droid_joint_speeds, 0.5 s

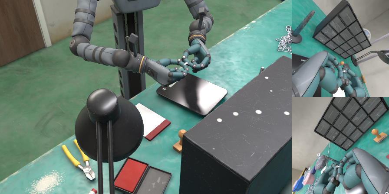R joints 39 29 -31 85 -90 38 -129, 565 -18 938, 0 100 -8, 98 -1 -20, 0, tips 18 42 108, 19 50 109, 7 45 63, -10 43 56, -22 42 51. L joints 30 19 -34 104 16 -37 114, 565 -19 940, 40 -91 -6, -89 -40 20, 0, tips 17 -40 107, 19 -51 108, 7 -45 63, -10 -42 57, -22 -42 51. Torso joints 640. Camera 1328 -458 1581, -70 26 -66, 38 92 -3

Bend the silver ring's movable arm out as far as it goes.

[0.07, 0.05, -0.08, 0.06, -0.18, 0.01, 0.16, 1.00, 0.000, 0.000, 0.000, 0.000, 0.000, 0.000, 0.000, 0.000, 0.000, 0.000, 0.000, 0.000, 0.000, 0.000, 0.000, -0.12, -0.23, 0.09, 0.08, -0.46, -0.23, 0.10, 1.00, -0.002, 0.006, 0.005, -0.002, -0.004, 0.005, 0.000, 0.000, 0.000, 0.001, -0.002, -0.003, 0.000, 0.000, 0.000, 0.000]
